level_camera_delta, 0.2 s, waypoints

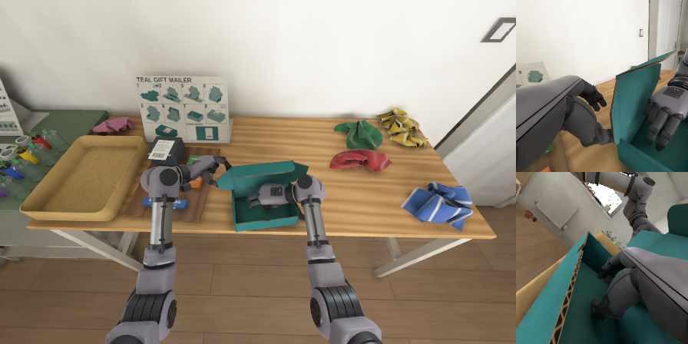R 2 684 369, -42 89 17, -91 -42 -2, 42, tips 15 20 120, 23 76 125, 5 77 126, -11 40 66, -27 37 60. L -118 571 427, 60 80 7, -38 36 -85, 45, tips 15 -17 125, 23 -77 125, 5 -77 125, -11 -40 66, -27 -38 59. Base. Head 0 52. Camera 1529, 0 79 62, 100 0 0

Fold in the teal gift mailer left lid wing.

R502509499500500501515t498486501i500500500m500500500r500501500l500501499 L514508481482500498501t500501499i500499500m500500500r500500500l500500500 B500500500
